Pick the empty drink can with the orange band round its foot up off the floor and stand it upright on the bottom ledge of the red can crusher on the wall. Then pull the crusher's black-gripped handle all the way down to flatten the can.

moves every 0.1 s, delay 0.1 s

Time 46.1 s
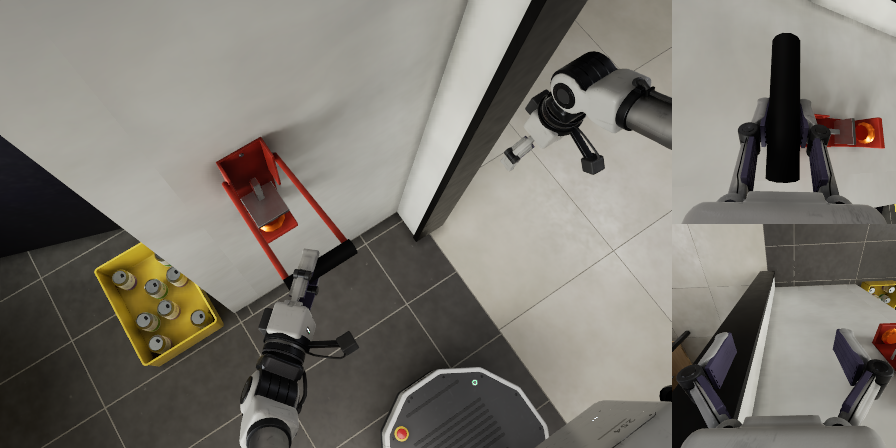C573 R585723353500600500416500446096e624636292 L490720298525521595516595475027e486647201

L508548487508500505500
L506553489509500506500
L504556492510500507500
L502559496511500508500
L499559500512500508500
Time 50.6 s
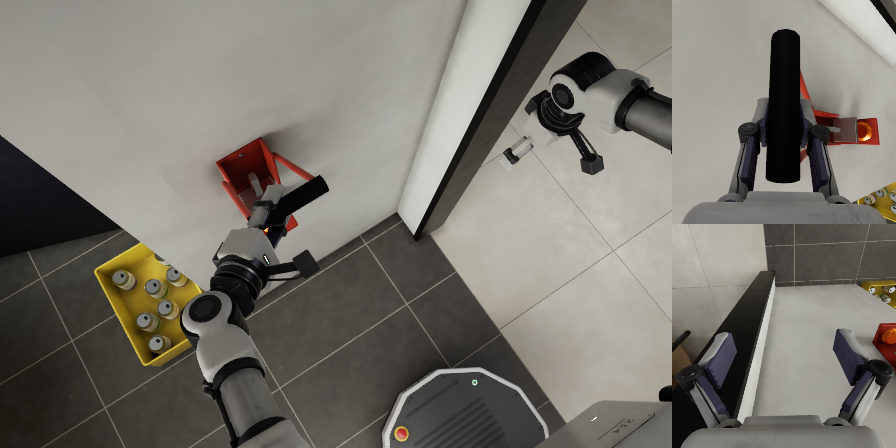C573 R585723353500600500416500446096e624636291 L476689320530542586532580450026e502639213

L481476531496499498500
L481479530496499498500
L483482528497499498500
L485486525498499498500
L488489520499499499500
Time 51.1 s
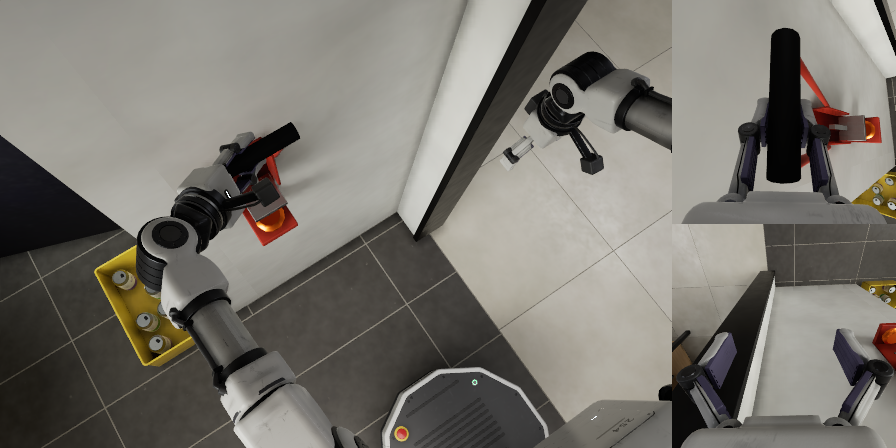C573 R585723353500600500416500446096e624636291 L465680336532550580537572441026e498652231

L491491515499499500500
L495493510500499500500
L498494505501499500539
hold
hold
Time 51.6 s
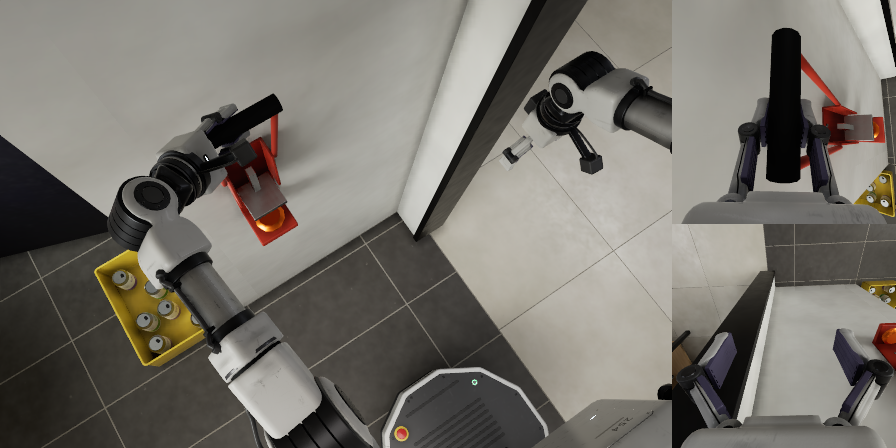C573 R584723353500600500416500446096e624636291 L461677343532552579539569439040e495662239

L502500498
L502500498500500500508
L506496491
L512490480500500500513
L517485467
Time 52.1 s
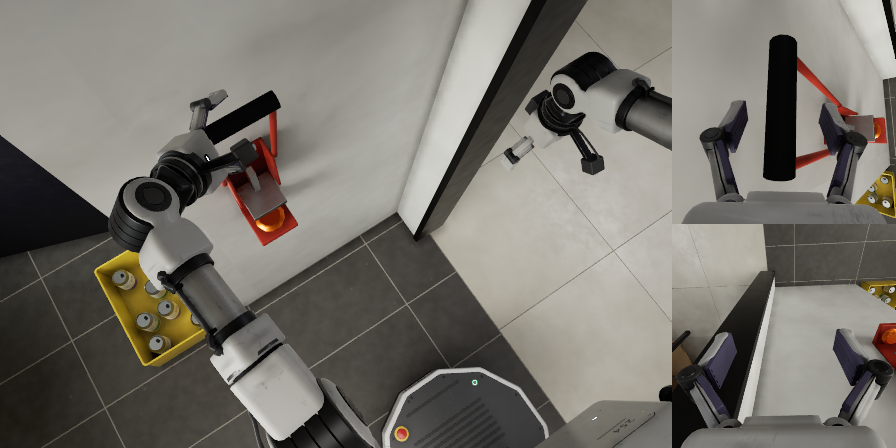C573 R584723353500600500416500446096e624636291 L462676341532552580539569439077e497656234

L520485459500500501512
L518490458
L513495462
L507499472
L504500482
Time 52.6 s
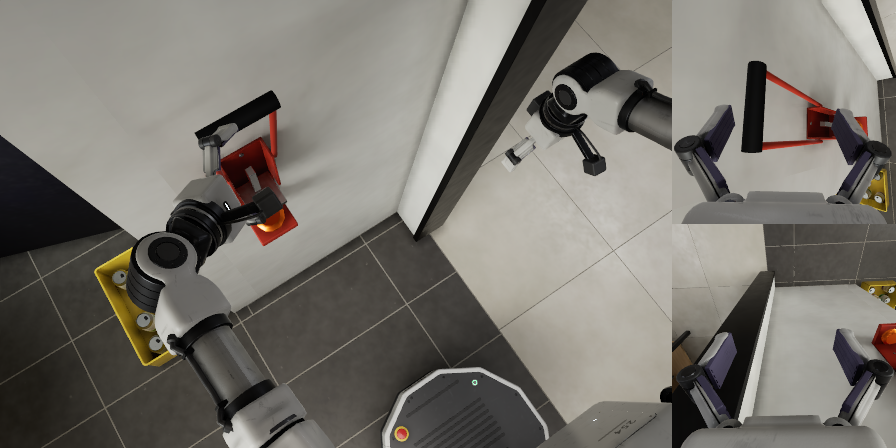C573 R585723352500600500416500446096e624636292 L470671321531551580539570441096e503640215

L502501490
hold
hold
hold
hold
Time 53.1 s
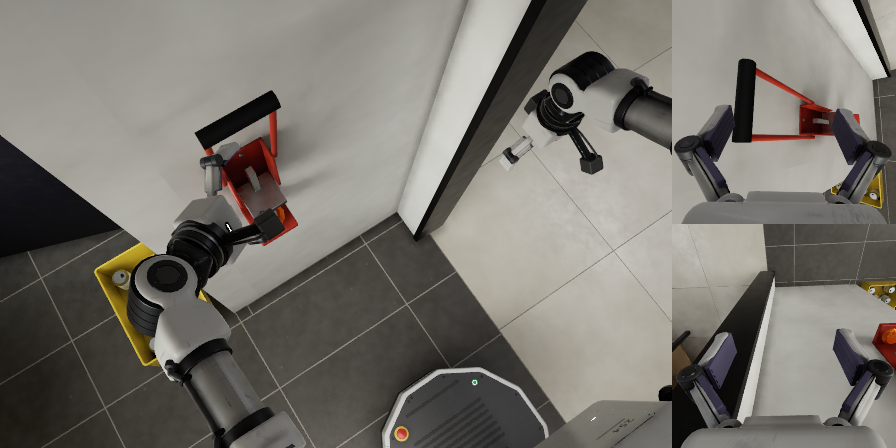C573 R585723353500600500416500446096e624636292 L470672318531552580539570440096e503638212

hold
L502498498
hold
hold
hold
